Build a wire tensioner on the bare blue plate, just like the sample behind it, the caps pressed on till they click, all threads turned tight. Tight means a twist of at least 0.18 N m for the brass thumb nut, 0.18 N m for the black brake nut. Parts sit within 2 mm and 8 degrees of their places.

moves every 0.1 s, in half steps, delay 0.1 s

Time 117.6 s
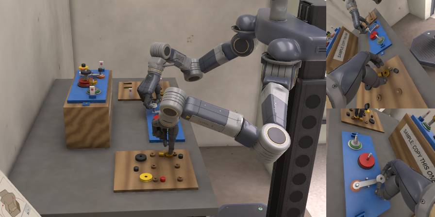C523 R493665633513599501442508419013t517528606i518565608m506545562r490542556l478542551e540649709 L507663545500600500515500401037t515479624i524427626m507427625r490460566l479461559e578637505

R504510502 L501524502
R504512502 L501518502
R504520499 L501508502
R505524496e510508502
R505514496
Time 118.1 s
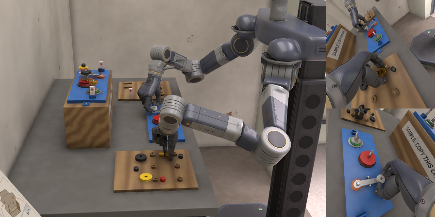C523 R494668633513599501442508419013t517528606i518565608m506545562r490542556l478542551e542652709 L507668545500600500515500401037t515479624i524427626m507427625r490460566l479461559e579640506

R503504500
R503500500498500501500
hold
hold
hold
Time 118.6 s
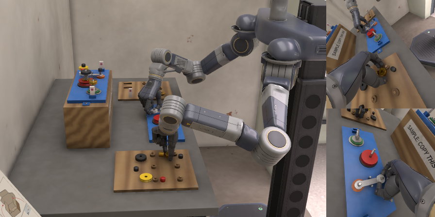C523 R494671632513599500442508419013t517528606i518565608m506545562r490542556l478542551e543652710 L507668545500600500515500401037t515479624i524427626m507427625r490460566l479461559e579640506

L503498500
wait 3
R501498502t500501500i500497499 Lt500495500i500506500m500505500
Rt500501500i500499500
Rt500498500i500501500 Lt500495500i500506500m500505500
R501496502t500497500i500503500 Lt500496500i500506500m500505500
R501492502t500496500i500504500 Lt500496500i500506500m500505500
R501486502t499493500i499508499m500499503r500499502l500499501 Lt499500500i500501500m500505500
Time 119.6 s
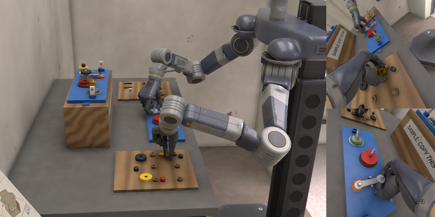C523 R494671632513599500442508419016t518525607i518567608m506545562r490542556l478542551e543652710 L507668545500600500515500401025t515474625i524435626m507433625r490460566l479461559e579640506

R503478503t498491501i499510500m500499506r501497503l501497503 Lt500497499i499503499m499501499
R504472507t498493500m500500507r500499506l501498505 L501496502t501491498i499505499m499502499r500500499l500500499
R507470523i499504500m500500506r500500504 L501486502t501486497i499507498m499504498r500500497l500500497
R508470540500502500500m500500505r500500503l500500502 L503474503l501500497
R509476550501506502500m500499504r500500502l500500502 L504462517i499508498m500506498r500500497e489480493
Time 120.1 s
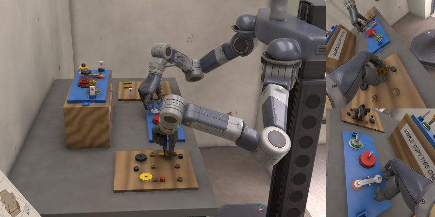C523 R495665634513599500442508419031t516516607i516578608m506544570r490540562l479539555e541650711 L507667545500600500515500401022t515472624i524436626m506435625r490460564l479461558e579640506

R509482550500510503500r500500502 L504456533498498501500t501488497r500500497l501499498e486478493
R510488549501516504500r500500502l500500502 L505462543500490500500l500500498
R511490551502520506500m500500501r500500502 L505474543500482500500r500500497l500500498
R511490556502520506500r500500502l501500502e536506530 L503486531500474500500l500500498
R513490565501518504500 L501492517500466500500t501489497i499506498m500505498r500499497l500499498
